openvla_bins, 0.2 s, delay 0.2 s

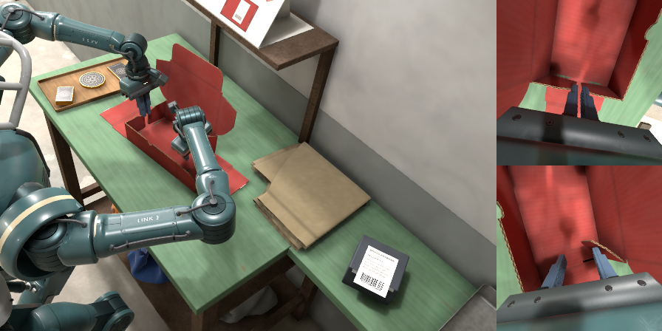R -159 -47 1304, -9 30 95, 65 -70 29, 50. L -309 -164 1366, -1 74 67, -66 50 -56, 7. Base. Camera 1780, 11 -68 -72

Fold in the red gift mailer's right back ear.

155 157 108 131 87 156 92 128 128 128 128 128 128 22 128 128 128
